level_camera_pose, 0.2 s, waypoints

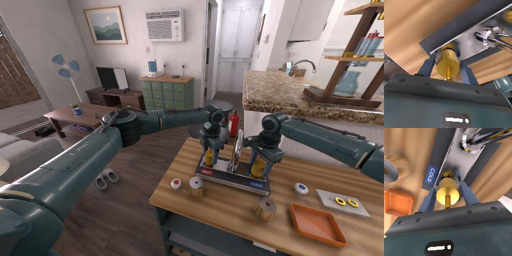R 269 418 387, -1 100 0, -34 -1 94, 58. L 80 419 449, 1 100 -1, 48 -1 -88, 58. Base. Camera 496, 0 51 86, 100 0 0
R567605347499600500466499594058 L520605362501600499548499412058 B500500500

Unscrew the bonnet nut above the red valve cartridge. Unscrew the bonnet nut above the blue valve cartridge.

R567605347499600501518499598058 L520605362500600500496500400058
